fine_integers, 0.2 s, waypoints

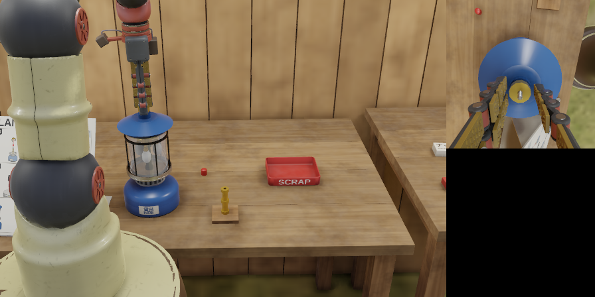R 595 -16 299, 0 0 -100, -98 -18 0, 37. Base. Camera -600 -268 825, 88 4 -48, 4 -100 -1
59537,-1639,29890,24124,-20071,41,3694,0,0,0

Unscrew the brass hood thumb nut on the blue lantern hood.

59532,-1617,29830,18698,-25279,-25,3696,-1,-4,0
